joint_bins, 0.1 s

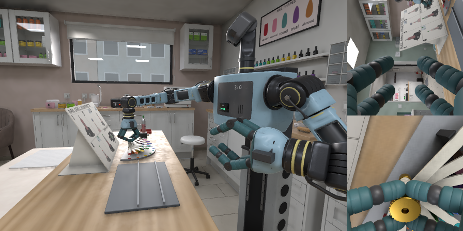R joints 65 73 -71 96 83 -86 -168, 462 -401 53, 0 0 -100, -99 -17 0, 0, tips 19 -6 110, 19 7 110, -19 7 110, -19 -7 110. L joints -14 35 33 116 127 -81 -65, 392 263 228, 34 -94 0, 0 0 -100, 24, tips 19 20 131, 19 -20 131, -19 -20 131, -19 20 131. Torso joints 695. Base. Camera 658 582 336, -42 -90 -13, -91 42 1

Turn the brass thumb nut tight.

128 128 128 128 128 128 128 0 128 132 126 128 122 124 128 122 124 128 134 124 128 128 128 128 128 128 128 55 128 128 128 128 128 128 128 128 128 128 128 128 128 128 128 128
